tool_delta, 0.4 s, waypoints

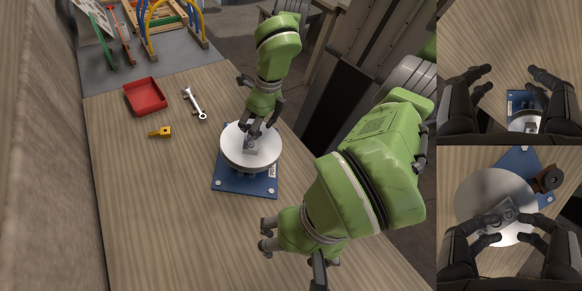R 112 469 409, 0 100 0, 70 0 71, 25, tips 19 -21 131, 18 20 131, -18 21 131, -18 -21 131. L 135 441 91, 0 100 0, -98 0 17, 62, tips 18 39 147, 18 -39 146, -18 -39 146, -18 39 146. Base. Camera 1416, 0 80 60, 100 0 0

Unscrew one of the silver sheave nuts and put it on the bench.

R507486500500500605499t500500500i500500500m500499500r500500500 L500500500500500500501t500500500i500500500m500500500r500500500 B500500500
